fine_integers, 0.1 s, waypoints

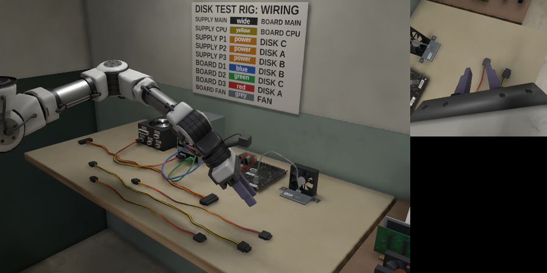R 670 -412 99, 39 -48 -79, -78 -63 0, 33. Base. Camera 29 -907 549, 66 67 -34, 71 -70 0
67028,-41176,9929,24594,-11821,8549,3255,0,0,0

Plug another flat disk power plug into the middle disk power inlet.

66757,-41653,6872,20924,-14752,8617,3255,3,-24,2
